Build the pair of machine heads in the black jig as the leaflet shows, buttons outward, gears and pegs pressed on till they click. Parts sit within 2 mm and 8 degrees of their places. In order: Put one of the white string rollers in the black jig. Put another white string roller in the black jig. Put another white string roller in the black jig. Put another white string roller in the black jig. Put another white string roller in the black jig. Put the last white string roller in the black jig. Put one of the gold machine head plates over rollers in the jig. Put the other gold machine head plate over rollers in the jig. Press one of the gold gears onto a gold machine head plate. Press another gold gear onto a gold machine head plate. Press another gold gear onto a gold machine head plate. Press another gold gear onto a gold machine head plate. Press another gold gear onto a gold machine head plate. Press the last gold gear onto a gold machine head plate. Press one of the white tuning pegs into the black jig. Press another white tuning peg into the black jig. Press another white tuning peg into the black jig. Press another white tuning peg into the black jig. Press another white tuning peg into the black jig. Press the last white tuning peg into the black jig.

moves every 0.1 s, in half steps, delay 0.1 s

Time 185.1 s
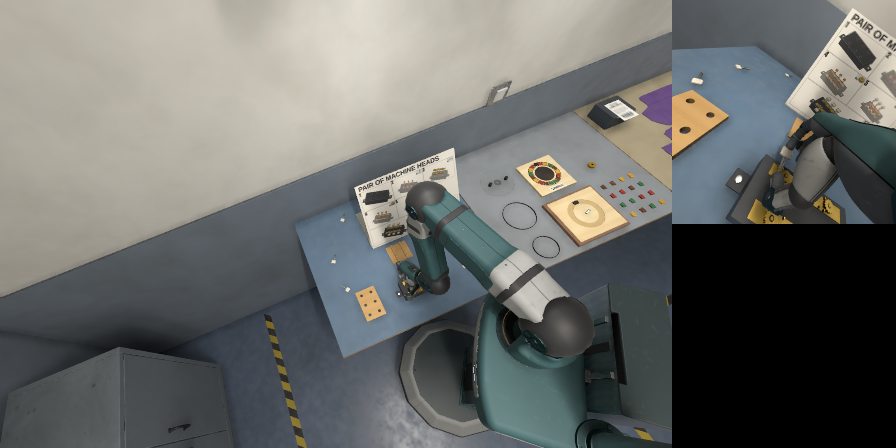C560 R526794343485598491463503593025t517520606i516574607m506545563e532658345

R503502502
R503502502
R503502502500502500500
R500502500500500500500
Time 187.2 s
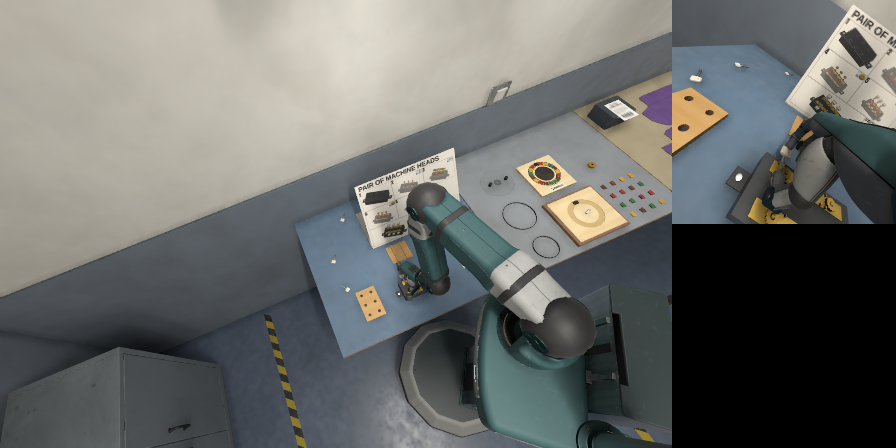C560 R526795343485598491464503593024t517521605i517575607m506545563e532659345

R500496500
R501490498
hold
R500496500
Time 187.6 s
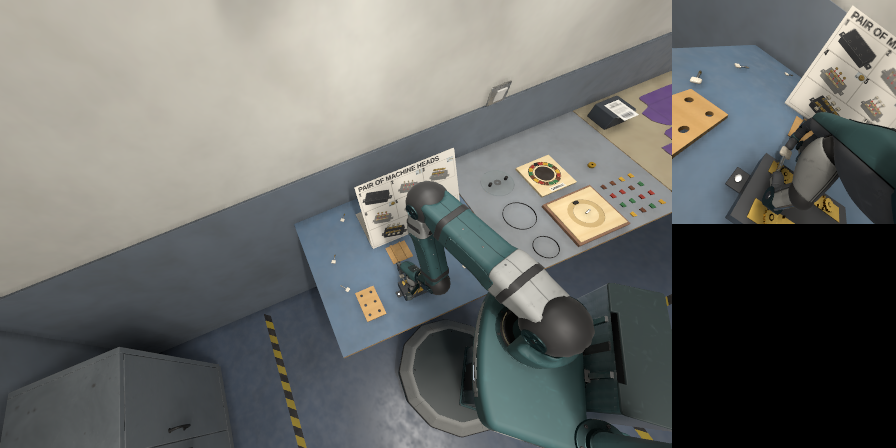C560 R526794343485598491464503593024t517520607i517574608m506545563e532658345

hold
hold
R500504500
R501510498t501513496i502487495
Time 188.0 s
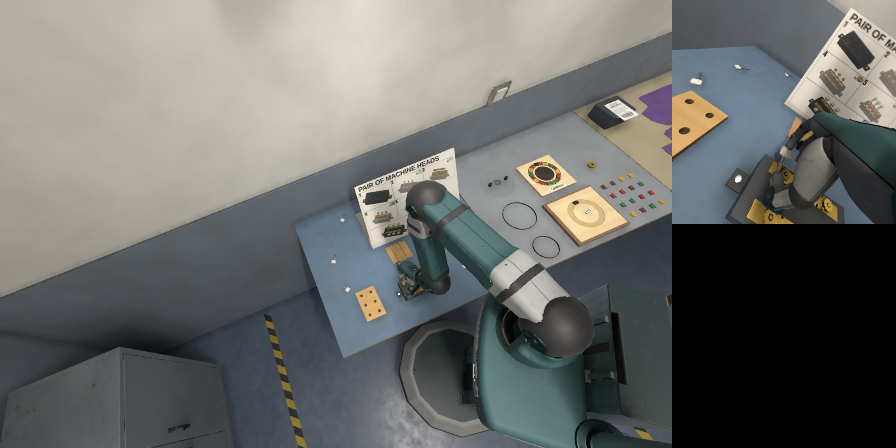C560 R526793343485598491464503593024t517520607i517574608m506545563e532658345

Rt500505499i500495499
R500502500t500499500i500501500
Rt498497500i499503500
Rt499495501i499505502
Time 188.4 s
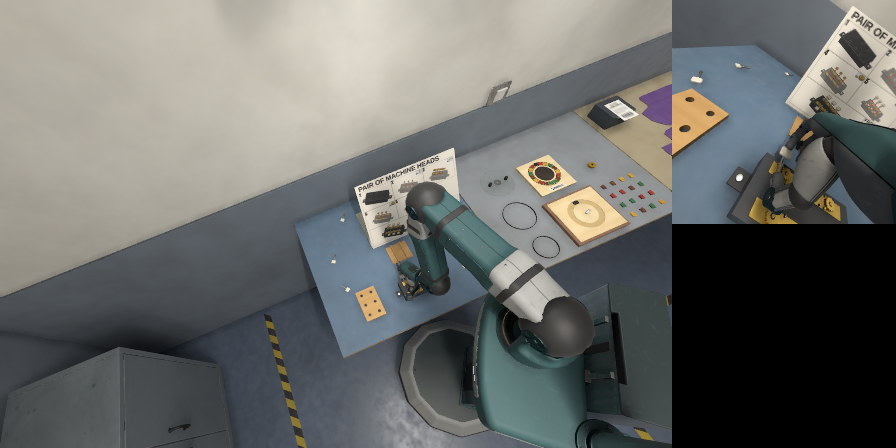C560 R526794343485598491464503593025t516520607i517574608m506545563e532659345

Rt499493502i499506503m500499505
Rt500496501i499503501m500498507
Rt501499501m500498507
Ri500499499m500500506
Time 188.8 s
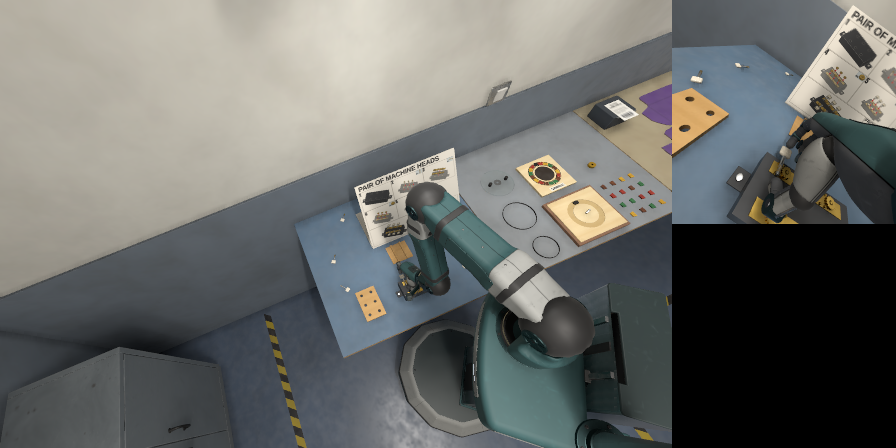C560 R526795343485598491464503593033t515513608i516580610m506543567e532659345

Rt500501500m500501504
Rm500501503
hold
hold
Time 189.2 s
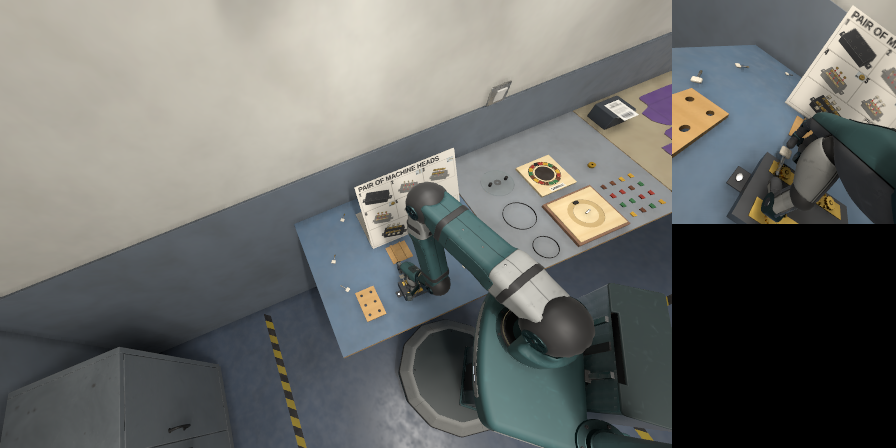C560 R526795343485598491464503593032t516514608i516579609m506544574e532659345

R502476501
R508454503500502500500t500497504i500505507
R536454514499510497500t500493512i499512516
R569468526499518494500t498489515
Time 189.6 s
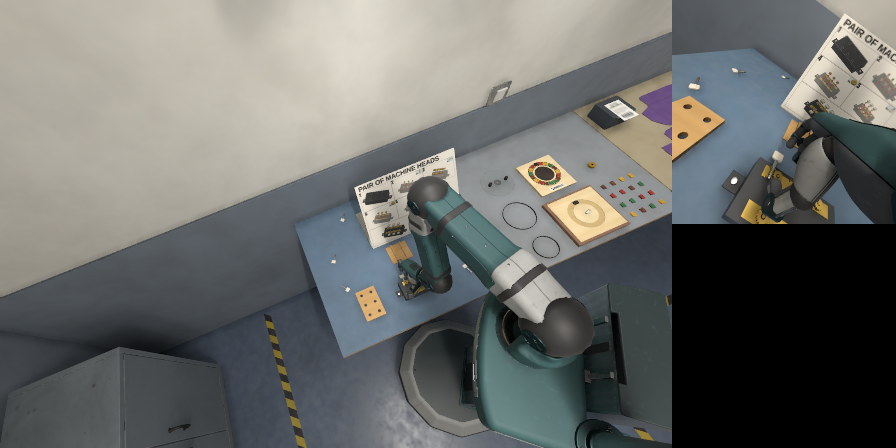C560 R530787344485599492467503594039t516511613i515586618m506544574e535651347

R590484531500524493500t500492511
R601494528498526492500t501495505
R607498520497528491500t503498501
R608498514498528492500t502499500
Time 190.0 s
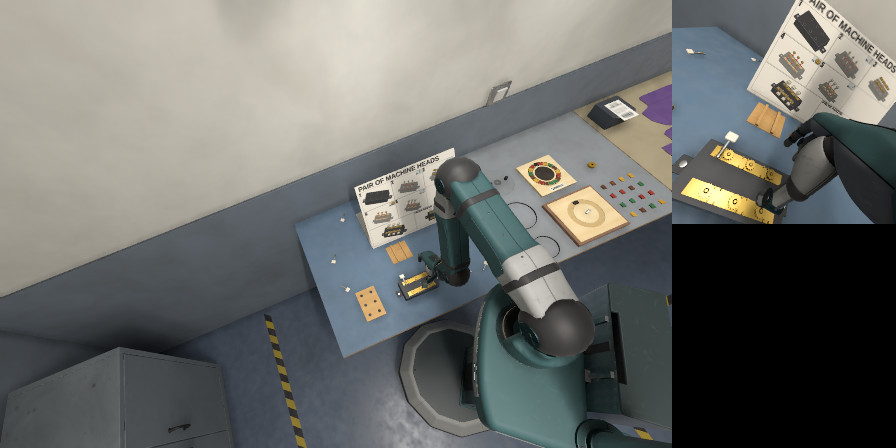C560 R548785350489599492483506598050t516503625i515591625m506544574e549649354

R611498506498528492500t499499500
R614500498496528492500
R611500487494530491500
R609500481494530494500
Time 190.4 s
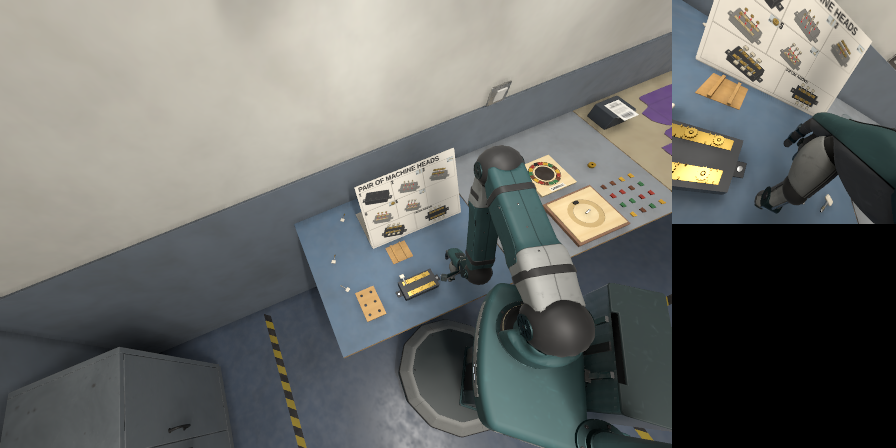C560 R571785350492599492505509599051t516502625i515591625m506544574e572649359

R600504475494528494500
R585512472494522494500
R555524479496514495500
R527532489499508497500
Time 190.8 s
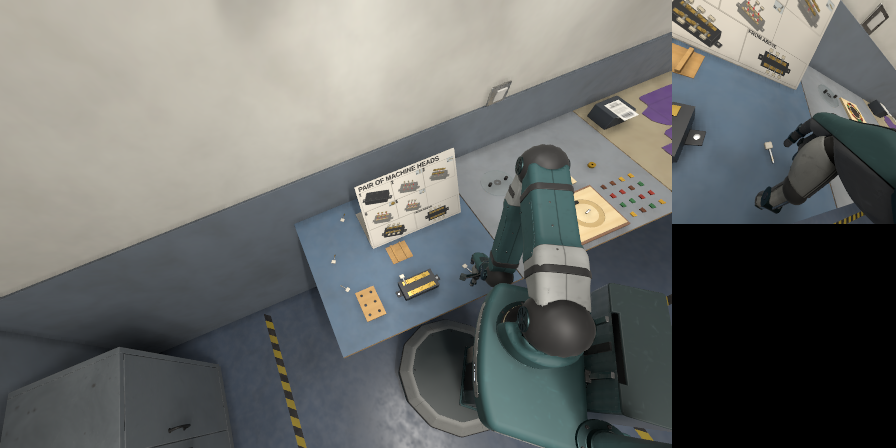C560 R590786345494599489524512596051t515502625i515591625m506544574e596650358

R511528498
R506516499
R503506499
hold
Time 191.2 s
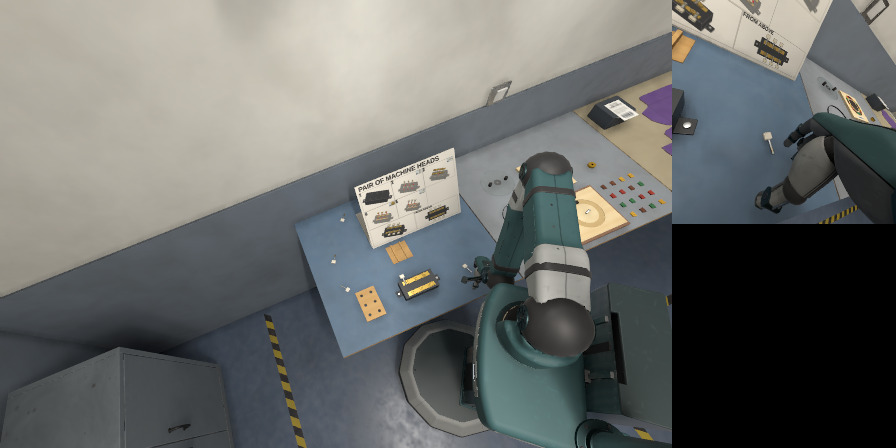C560 R592791344494599489526512596051t515502625i515591625m506544574e600656358

R500500500
hold
R500502500
R500516500
R498528499
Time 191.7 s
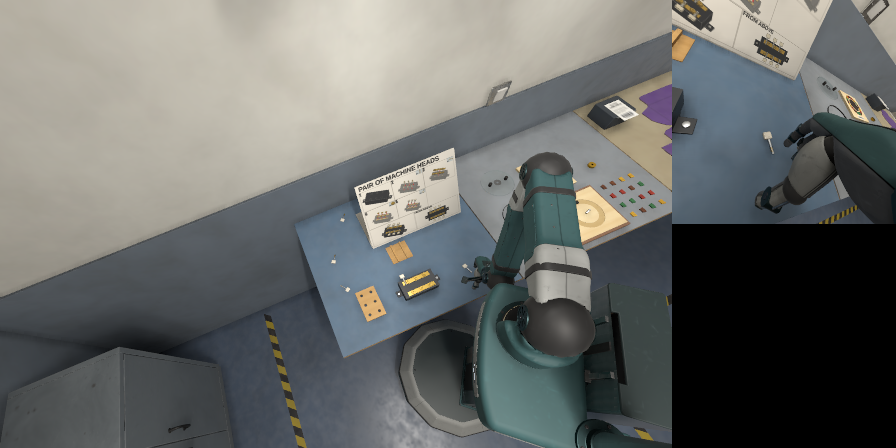C560 R592792344495599489526512596051t515502625i515591625m506544574e600656358

R493528496500498500500
R491520492500496500500
R487510487500496500500
R483502482500494500500
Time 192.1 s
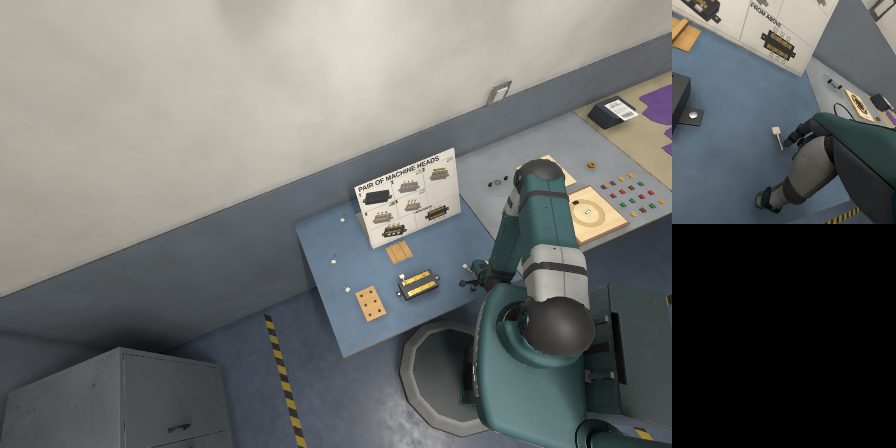C560 R591797343495599489525512596051t515502625i515591625m506544574e599662358

R482500483500494500500
R482500488500494500500
R486500493500494500500
R491500496
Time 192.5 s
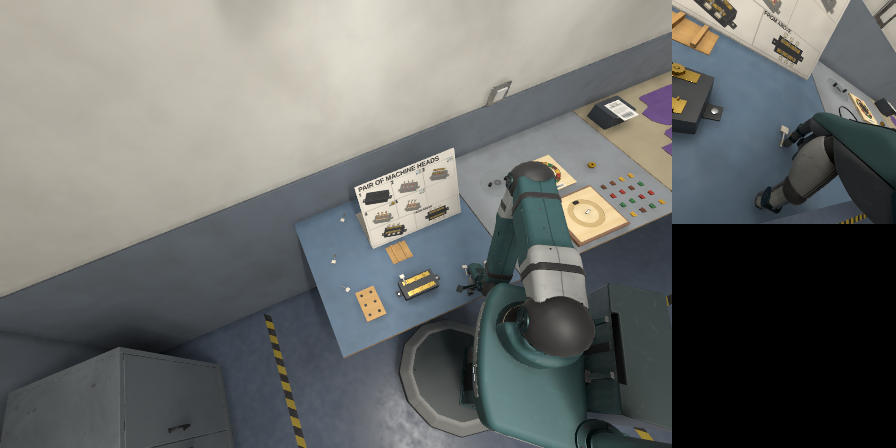C560 R587797340495599489520512597051t515502625i515591625m506544574e595664359

R494500498
hold
hold
hold
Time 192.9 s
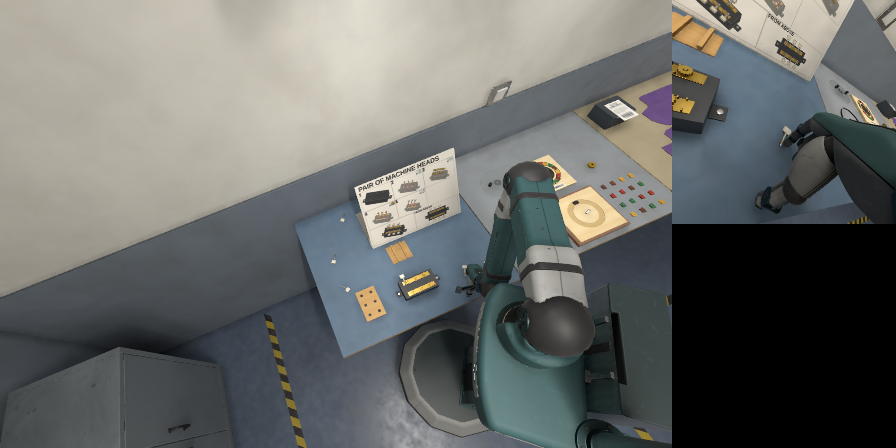C560 R586797339495599489519512597051t515502625i515591625m506544574e594665359

R503484507501498498500t500501500i501499499
R503474517504498498500t500505496i500494493
R503490538508494496500t500510489i500494493
R504512553512488493500t500509488i500495493
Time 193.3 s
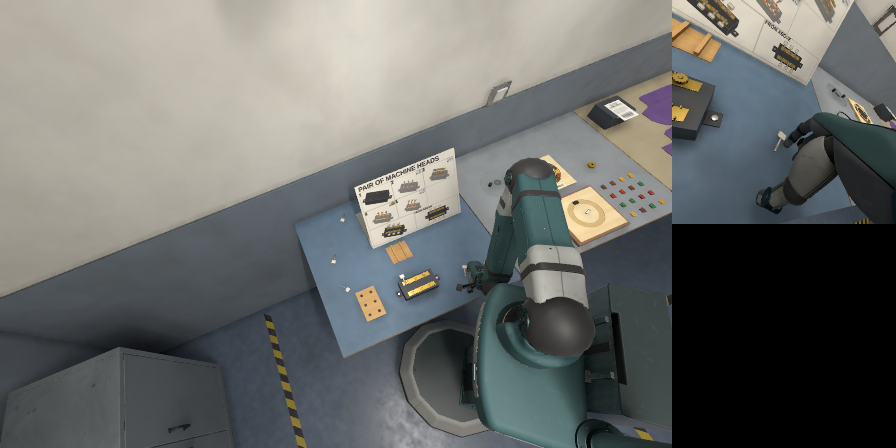C560 R587795344497600492517509598042t516508621i515585619m506544574e594661359

R501518549512490493500t499503493i500496492
R500514536511492495500t499502495i500497496
R500508522507496497500t500504498i501496499m500500499
R499504512504498498500t500501497i500500499m500500501
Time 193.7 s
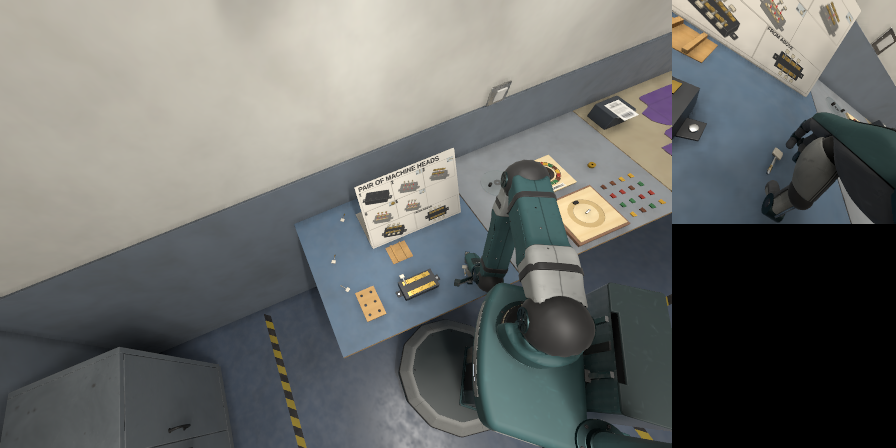C560 R588798352502600499511501599034t515513612i515581614m506544574e592664359

R498502506t500503499i500497499m500500499
Rt500505499i500495498m500500497
R500500500t501507499i501493498
Rt501505499i501495499m500500497
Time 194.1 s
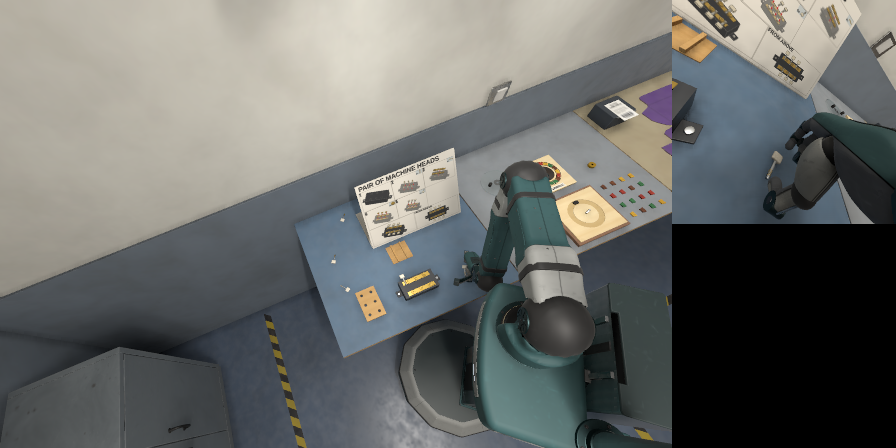C560 R587798353502600500510500599028t515517611i515577612m506544572e592664359

Rt500495500i500505500m500500503
R500508500502502501500t499493499i499507499
R498516499501504503500
R498518499
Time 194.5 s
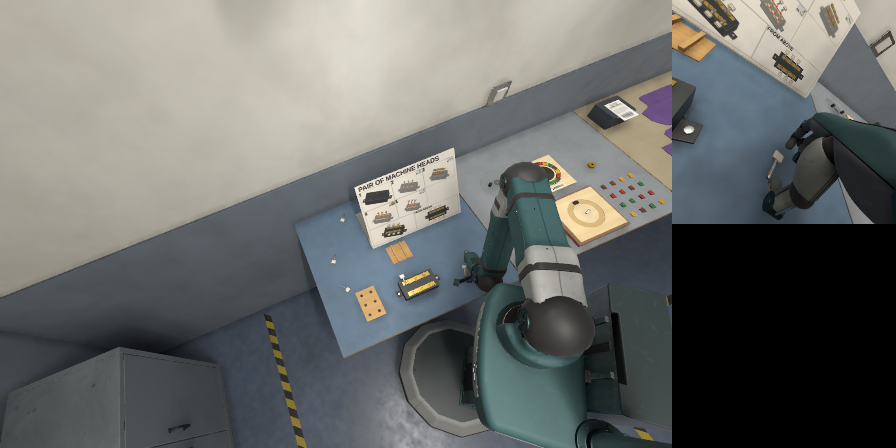C560 R587800353501600500512500599033t515514609i515580611m506544574e592666359

R500518500t500499500
R500516500
R500512500
R500506500
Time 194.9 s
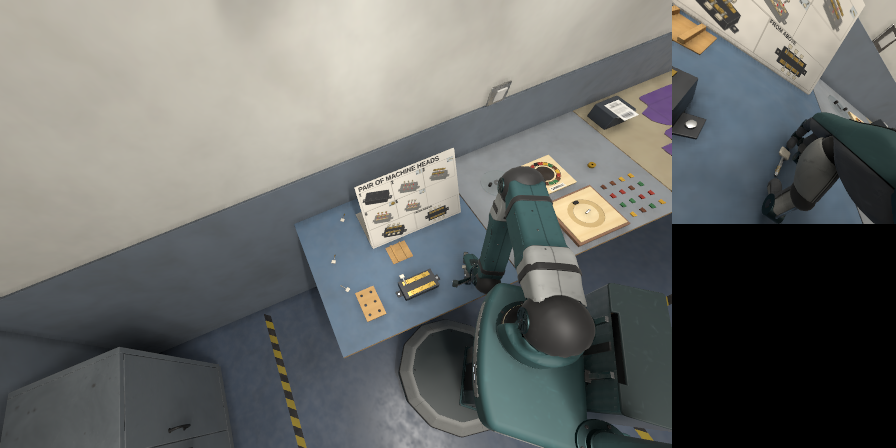C560 R587803353501600500512500599034t515513609i515580610m506544574e592669359

Rt501505498i501495498
Rt501506498
Rt501505498i501495498
Rt501503499i501496500
